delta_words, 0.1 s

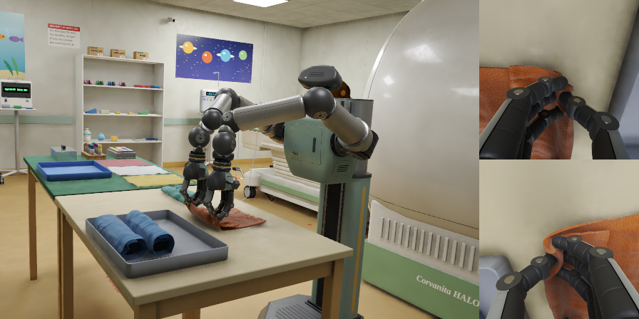R -149 381 1475, -6 100 -4, 84 7 53, 3, tips 0 -11 145, 23 1 145, 0 10 148, -23 1 145. L -53 382 1331, -5 100 -4, -85 -6 -53, 2, tips 0 9 146, 23 1 144, 0 -11 148, -23 0 145. Base. Camera 1233, 1 15 99, 100 -5 0

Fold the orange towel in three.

R right 12 up 15 away 9 tipnear 1 tipleft 2 close 3t500514494i500497499m500488496r500498499 L right 13 up 14 away 8 tipnear 1 tipleft 2 close 2t500485493i500501500m500512496r500503498 B500500500
